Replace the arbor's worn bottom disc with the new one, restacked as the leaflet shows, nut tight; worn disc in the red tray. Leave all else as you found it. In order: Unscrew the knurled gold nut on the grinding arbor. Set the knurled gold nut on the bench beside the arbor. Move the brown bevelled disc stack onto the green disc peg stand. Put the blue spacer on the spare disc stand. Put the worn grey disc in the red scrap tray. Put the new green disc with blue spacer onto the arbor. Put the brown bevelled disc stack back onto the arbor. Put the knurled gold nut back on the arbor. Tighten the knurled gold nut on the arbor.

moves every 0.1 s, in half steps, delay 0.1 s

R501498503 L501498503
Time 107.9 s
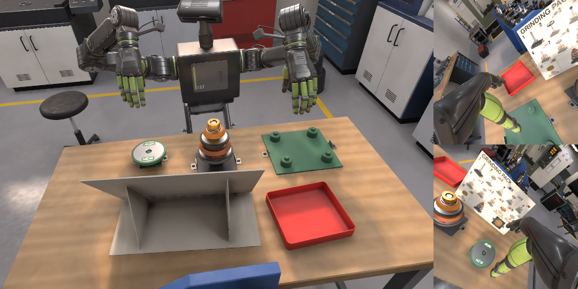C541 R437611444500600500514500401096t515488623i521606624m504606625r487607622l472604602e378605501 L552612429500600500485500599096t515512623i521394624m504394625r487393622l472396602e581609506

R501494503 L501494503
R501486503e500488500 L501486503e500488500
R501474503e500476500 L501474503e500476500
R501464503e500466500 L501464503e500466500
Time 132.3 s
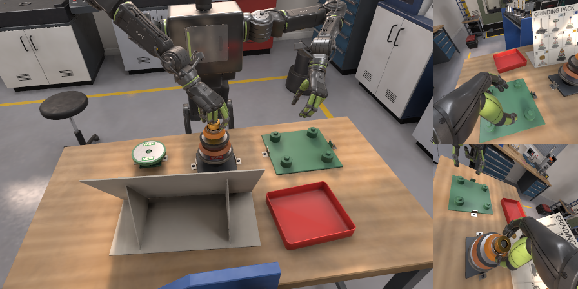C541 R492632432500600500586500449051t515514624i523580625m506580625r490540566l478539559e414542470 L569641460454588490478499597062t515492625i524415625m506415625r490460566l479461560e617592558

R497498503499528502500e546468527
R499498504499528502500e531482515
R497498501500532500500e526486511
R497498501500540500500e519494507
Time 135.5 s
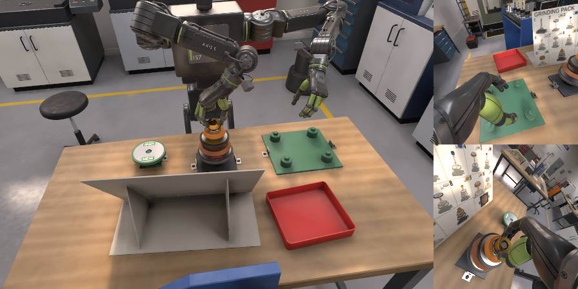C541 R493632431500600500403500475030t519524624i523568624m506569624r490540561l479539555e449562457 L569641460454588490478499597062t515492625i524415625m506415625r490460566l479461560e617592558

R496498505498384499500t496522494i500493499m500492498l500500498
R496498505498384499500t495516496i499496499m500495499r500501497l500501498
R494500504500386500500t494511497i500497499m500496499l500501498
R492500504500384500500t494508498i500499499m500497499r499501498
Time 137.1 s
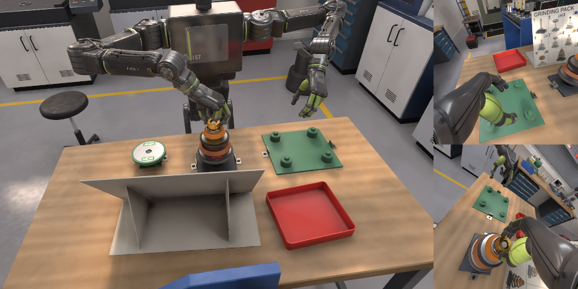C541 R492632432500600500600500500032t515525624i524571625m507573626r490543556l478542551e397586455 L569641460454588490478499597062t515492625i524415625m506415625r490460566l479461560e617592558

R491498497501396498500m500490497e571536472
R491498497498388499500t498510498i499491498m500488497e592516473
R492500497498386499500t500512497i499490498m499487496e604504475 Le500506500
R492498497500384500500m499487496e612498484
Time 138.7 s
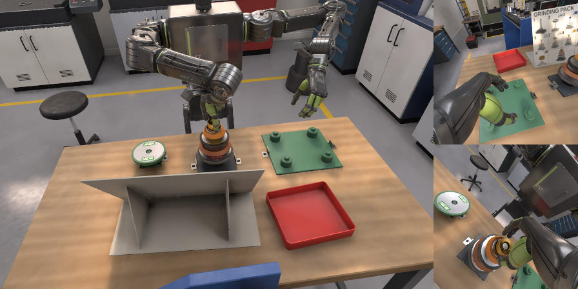C541 R491632431500600500466500594050t513514624i524578625m506580625r490541559l478541553e442581449 L569641460454588490478499597062t515492625i524415625m506415625r490460566l479461560e616592558

Ri500501500l500500503
R497498503500512500500r500499505l500500503
R495498502500534500500r500500502l500500502
R495498502500564500500r500500502e455500495
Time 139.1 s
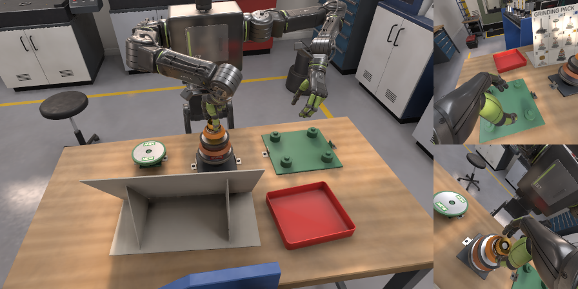C541 R492632431500600500472500596051t515514624i524579625m506580625r490540565l478540557e442581449 L569641460454588490478499597062t515492625i524415625m506415625r490460566l479461560e616592558

R495498502500592500500
R495498502500608500500e402492502
R495498502501612498500l501499501
R497496503500614500500e392478520
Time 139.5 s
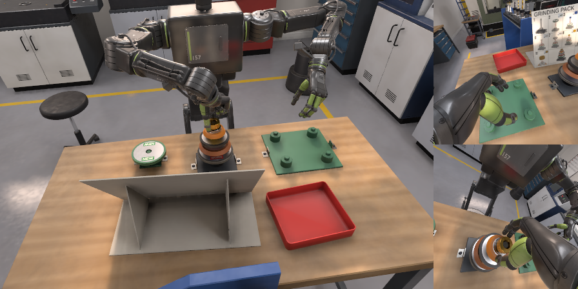C541 R491632431499600500539501592051t515514624i524579625m506580625r490540566l478540559e427581449 L569641460454588490478499597062t515492625i524415625m506415625r490460566l479461560e617592558

R501496504498614499500
R501496504498612499500e412458535
R501498503501610498500e433440540
R501498503499604497500
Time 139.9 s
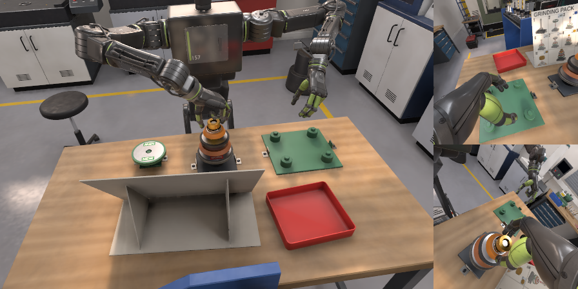C541 R491632431499600500595501533051t515514624i524579625m506580625r490540566l479539559e406574454 L569641460454588490478499597062t515492625i524415625m506415625r490460566l479461560e616592559

R499496502499594497500e494404547
R501496503498586499500
R501498503500568500500
R499498502500546500500
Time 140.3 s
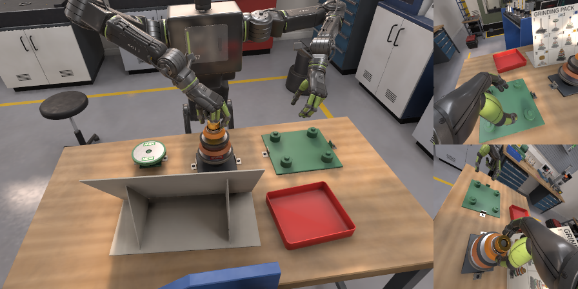C541 R492632432500600500594500466051t515514624i524579625m506580625r490540566l479539559e405554464 L569641460454588490478499597062t515492625i524415625m506415625r490460566l479461560e616592558

R497498501498534499500
R496498501498530499500
R495498502500528500500e558456535
R497498501500530500500e539476522
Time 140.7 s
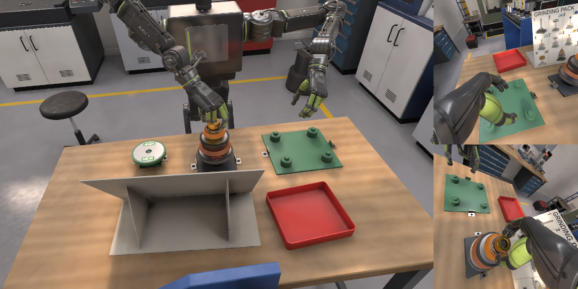C541 R492632431500600500582500443051t515514624i524579625m506580625r490540566l479539559e418538473 L569641460454588490478499597062t515492625i524415625m506415625r490460566l479461560e617592558

R499498502499530502500e527486514
R499496502500532500500e526486511
R499498502500540500500e520492505
R499498502500550500500e507506492
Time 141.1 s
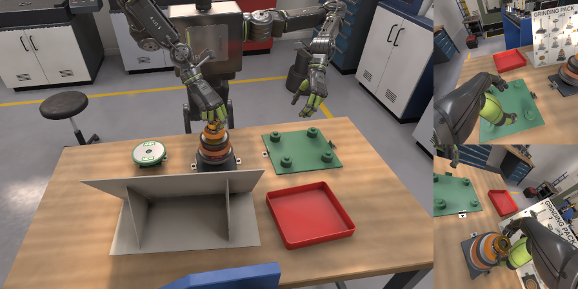C541 R492632432500600500567500426051t515514624i524579625m506580625r490540566l479539559e425534477 L569641460454588490478499597062t515492625i524415625m506415625r490460566l479461560e617592558

R500498500500554500500e498518480
R498498499500558500500e501524473
R499498502500578500500e512538460
R499498502500600500500e528556444
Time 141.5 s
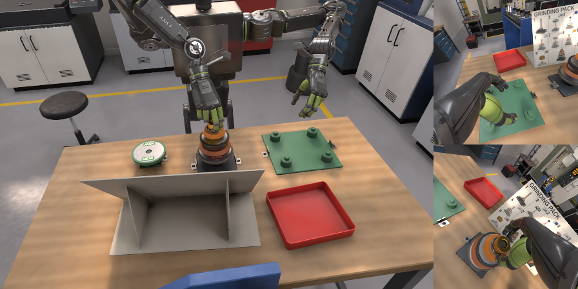C541 R493632431500600500531500405051t515514624i524579625m506580625r490540566l479539559e425537473 L569641460454588490478499597062t515492625i524415625m506415625r490460566l479461560e617592558

R499500502499610502500e543576432
R499500502499612502500e555580439
R497500501502614501500
R497500503502612501500
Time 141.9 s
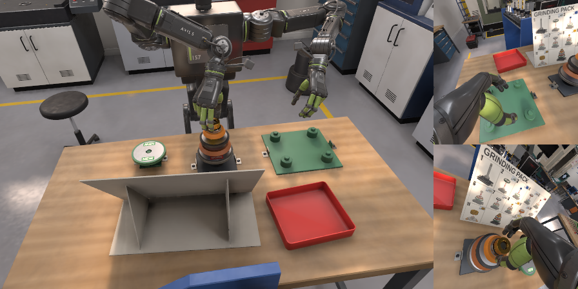C541 R493632431501600500452500412051t515514624i524579625m506580625r490540566l479539559e433551461 L569641460454588490478499597062t515492625i524415625m506415625r490460566l479461560e617592558

R498498506501612503500e571544484
R499498504501610503500e545582467
R496500501500590500500e523590464
R492502499500566500500e513568475
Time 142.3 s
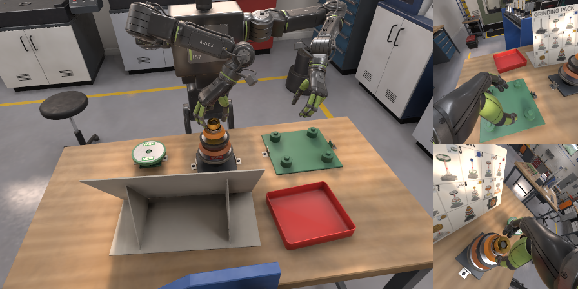C541 R493632431500600500403500475051t515514624i524579625m506580625r490540566l479539559e446562456 L569641460454588490478499597062t515492625i524415625m506415625r490460566l479461560e617592558

R493500502500552500500e515528493
R496500505502550501500e530486512
R498500506501550503500t500511500i500490500m500490500e551446537
R499496504500552500500t501509499i500496500m500496499r500500499e564430552
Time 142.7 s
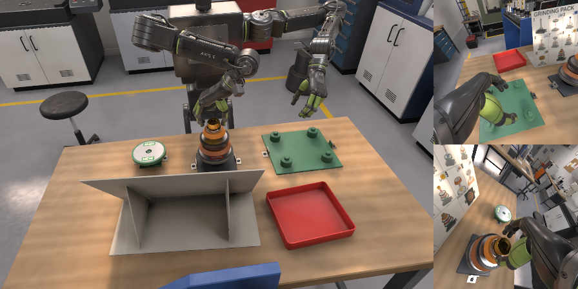C541 R492632431500600501401500516051t515514624i524579625m506580625r490540566l479539559e449569454 L569641460454588490478499597062t515492625i524415625m506415625r490460566l479461560e616592558

R498494499498546499500t500503500m500498500r499500500e555448549
R496494499499524497500t501501500i500498500m500498500r499500500
R494498500t502517496i499491498m500491498r500500499l500500499
Rt503534489i498483496m500483495r500500497l500500497
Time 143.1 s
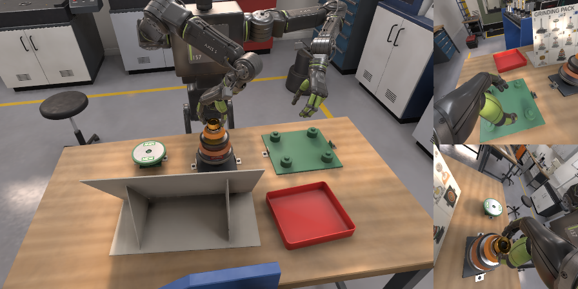C541 R492632431500600500408500540039t515520624i524573625m506574625r489540566l479539559e459558462 L569641460454588490478499597062t515492625i524415625m506415625r490460566l479461560e617592558

R495498502500488500500t505543482i498480494m500481492l501500497
R495498502499468502500m500483493r500500497e490504492
R494498504499440502500t506542482i498481494m499481493r500500497l501501497e467514478
R494498504500410500500t505539485i497482495m499482494e444526466
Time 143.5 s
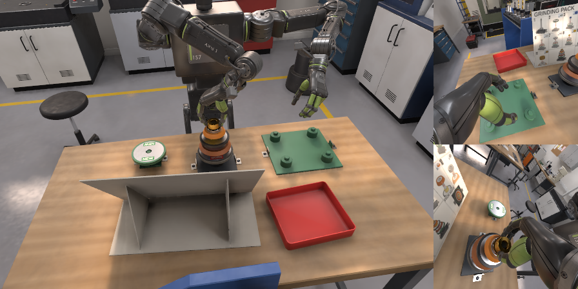C541 R493632431500600500403500525031t515523624i524569624m506570624r490540562l479539556e458558462 L569641460454588490478499597062t515492625i524415625m506415625r490460566l479461560e617592558

R495498502501392498500t503534487i498485496m499485495r500500497e433528466
R496498501501386498500t500528491i498488497m501489496r500501497l500500498
R497498501498384499500t498521494i499492498m501493498l500500498
R497498501498384499500t497514497i499495499m501496499r500501497l500500498
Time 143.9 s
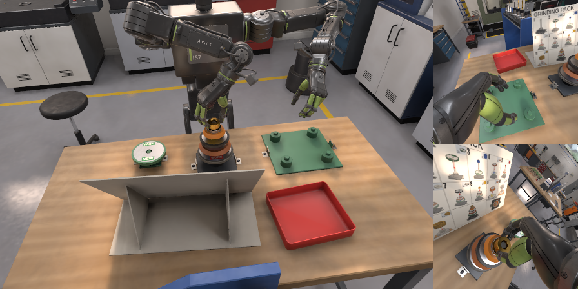C541 R493632431501600500414501449031t518522624i524569625m506569624r490540559l479540553e445561456 L569641460454588490478499597062t515492625i524415625m506415625r490460566l479461560e617592558

R497498501500386500500t496511498i500497500m500498500l500501498
R497500503500386500500t496509498r500501498
R497500503499384497500t497513497i499496499m500497499e396508502
R494500504501384498500t498517496i499493499m500494498r500502499l500501500
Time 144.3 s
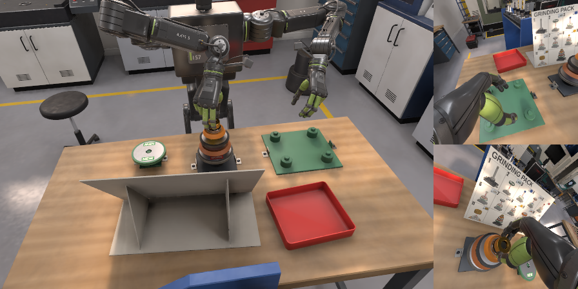C541 R493632431500600500480500402033t516522624i524570625m506570625r490541556l478541551e427559456 L569641460454588490478499597062t515492625i524415625m506415625r490460566l479461560e617592558

R492498504500388500500t499522494i499491498m500492497
R492498504499394497500t499526492i498487497m500489496e407534512
R493498502499402497500
R493498502499412497500t498523493
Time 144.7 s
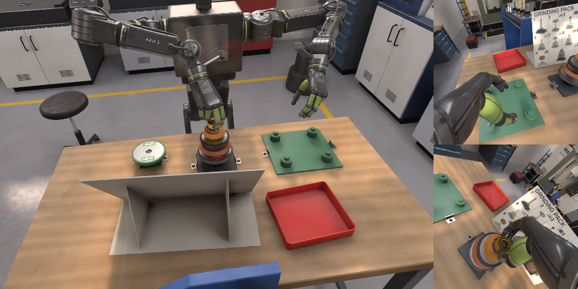C541 R493632432500600500556500417032t516524624i524570625m506570625r490543556l478542551e406564458 L569641460454588490478499597062t515492625i524415625m506415625r490460566l479461560e617592558

R491498501499420497500t498522494i498487497
R491498501499424497500t498520494i499488497m500489497
R493498502500424500500t498519495e484568486
R491498501500422500500t498517495i498489497m500490497e495600477
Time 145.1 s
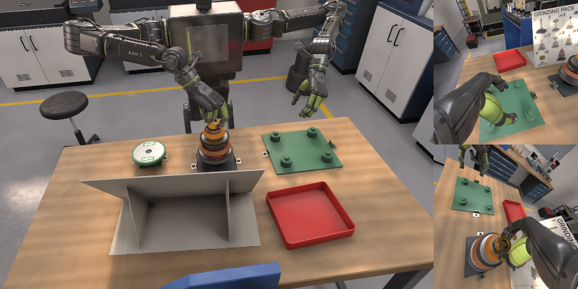C541 R493632432500600500592500462032t515524624i524571625m506571625r490543556l478542551e397572459 L569641460454588490478499597062t515492625i524415625m506415625r490460566l479461560e617592558

R491498501501420498500t498516496e513604475
R489498500501410498500t499514497i498490498m500490497e536578475
R490498499498400499500t499517495i499488497m500488496
R492498499498392499500t500518495
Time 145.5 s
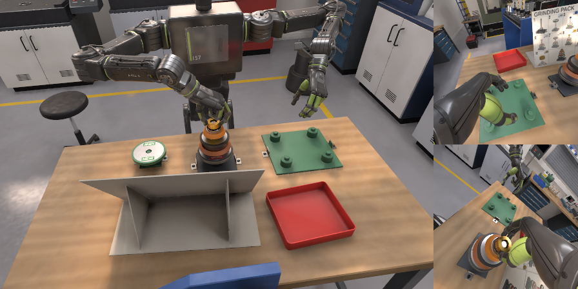C541 R492632432500600500597500523032t514525624i524571625m506572625r490543556l478542551e399590454 L569641460454588490478499597062t515492625i524415625m506415625r490460566l479461560e617592558

R492498499500386500500t501517495i498487497
R492498499500384500500i498488497e607502478
R491498501500384500500e611490486
R493498502500386500500t503519495m501486496e610466494
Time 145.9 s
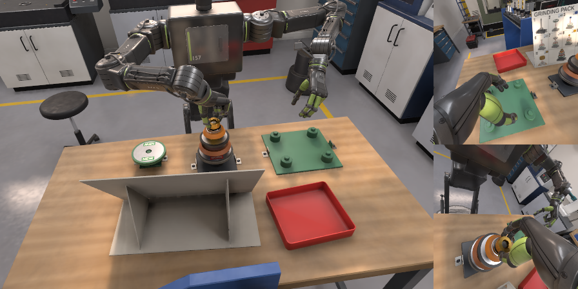C541 R492632431501600500549500587032t512525624i524570625m505572625r490543556l478542551e418595448 L569641460454588490478499597062t515492625i524415625m506415625r490460566l479461560e616592558

R493498502500388500500e605444503
R493496502497404501500t505521495e583442510
R493498502497428501500t504519496i498491498m500490497e563446513
R493498502499460502500t501508499i499497500m500496499
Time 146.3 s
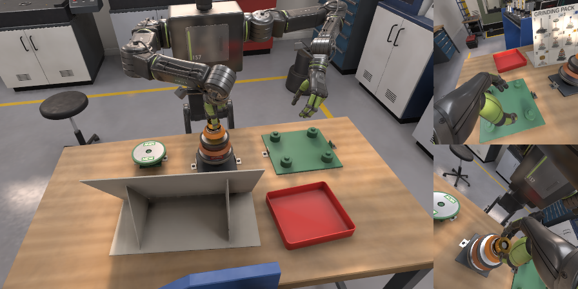C541 R492632431501600500477500597032t512523624i524568625m506570625r490543556l478542551e438586448 L569641460454588490478499597062t515492625i524415625m506415625r490460566l479461560e616592558

Rt499500500i500501500m500501500
R493498502500498500500t499498499i500503500m500504500
Rt500497499i500506500m500506500
Rt502493500i500509500m500509500r500499504l501498502
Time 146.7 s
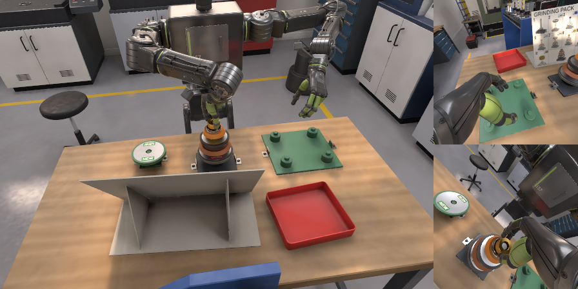C541 R491632431500600500466500594037t511519624i524570625m506573625r490543556l478542551e442581449 L569641460454588490478499597062t515492625i524415625m506415625r490460566l479461560e617592558

Rt503493500i500508500m500506500l501498503
Rt503496500r500498507l500498505
Rt502499500
R497498501500508500500r499501503e499494502
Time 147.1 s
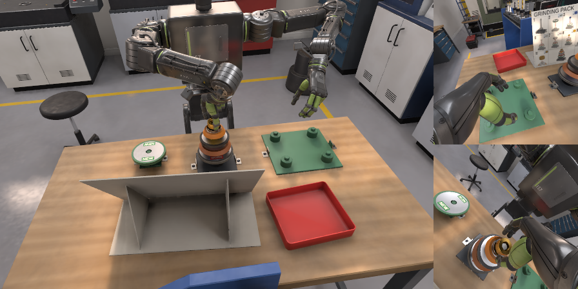C541 R491632431500600500466500594051t514513624i524579625m506580625r490541562l478539555e442581449 L569641460454588490478499597062t515492625i524415625m506415625r490460566l479461560e616592558

R496498501500530500500r500500502l501500502e484498499
R495498502500558500500r500500502
R495500502500586500500l501500502e432500495
R495498502500604500500r500499501l500500502
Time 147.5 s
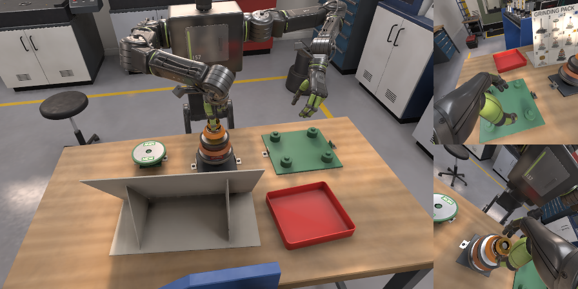C541 R492632431500600500496500600051t515513624i524579625m506580625r490541565l479539558e438581449 L569641460454588490478499597062t515492625i524415625m506415625r490460566l479461560e616592558

R495496502500612500500r500499501e398484507
R497496503500614500500
R499496504500614500500e398472526
R501498504501614498500
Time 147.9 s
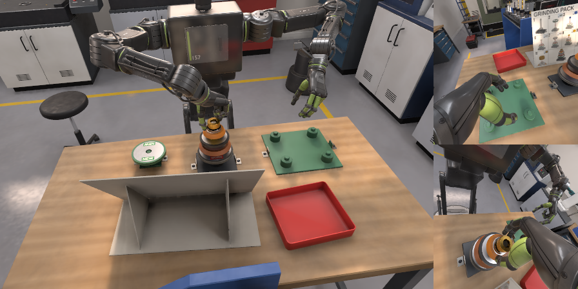C541 R491632431499600500570501571051t515513624i524579625m506580625r490540566l479539559e417578450 L569641460454588490478499597062t515492625i524415625m506415625r490460566l479461560e616592558

R501496504499612497500e427444540
R499496502498606499500
R501496503498596499500e492402548
R503498503498590499500
